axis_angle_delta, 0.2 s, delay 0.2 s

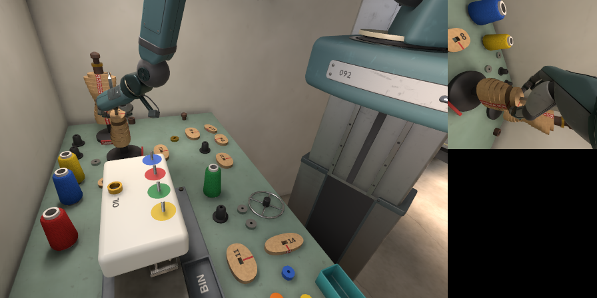R 311 -583 163, -26 -61 -75, 91 -41 1, 25, tips 16 19 124, 15 72 125, 6 45 64. Base. Camera 514 99 478, -59 -60 -54, -74 67 7

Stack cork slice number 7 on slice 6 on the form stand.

position: 0.1 0.0 -1.3; rotation: -0.62 -0.55 0.56 0.2; gripper: 2.8; thumb: 0.0 -0.3 0.0; index: 0.0 0.3 0.0; middle: 0.0 0.0 0.0
base: 0.0 0.0 0.0
